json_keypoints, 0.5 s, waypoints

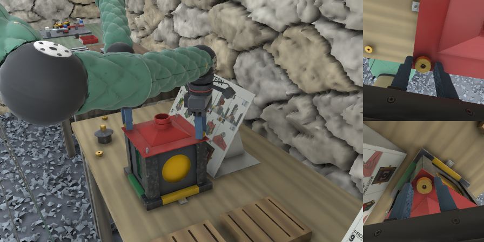R 691 -449 198, -1 0 -100, -67 -74 0, 36. L 524 -280 196, -1 0 -100, -8 -100 0, 36. Camera 250 -1220 660, 40 81 -43, 89 -46 -4
{"right": {"points": [691.9, -448.6, 318.1, 710.1, -427.9, 198.0, 672.3, -469.3, 198.2]}, "left": {"points": [525.3, -280.3, 316.5, 522.1, -307.5, 196.4, 526.6, -252.1, 196.6]}}

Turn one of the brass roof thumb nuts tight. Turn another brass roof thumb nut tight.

{"right": {"points": [691.3, -448.3, 317.9, 680.6, -422.7, 197.9, 700.9, -474.8, 198.0]}, "left": {"points": [524.7, -280.1, 316.7, 548.4, -294.3, 196.6, 500.7, -265.8, 196.7]}}
